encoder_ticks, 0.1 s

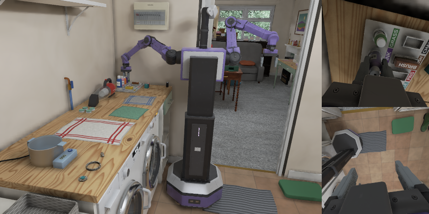R joints 154 -12 -103 131 47 -81 -90, 76 -515 1210, 0 0 -100, 0 -100 0, 94. L joints 128 41 -42 64 33 -65 -51, 381 711 985, 0 0 -100, -8 -100 0, 29. Torso joints 836. Base. Camera -1886 112 1509, 94 10 -33, 11 -99 1
3805,1912,879,3536,2586,1125,1028,94,3505,2519,1575,2774,2426,1309,1470,29,836,0,0,2048

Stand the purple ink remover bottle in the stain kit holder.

3805,1912,879,3536,2586,1126,1028,94,3494,2524,1583,2770,2425,1316,1467,26,836,0,0,2048
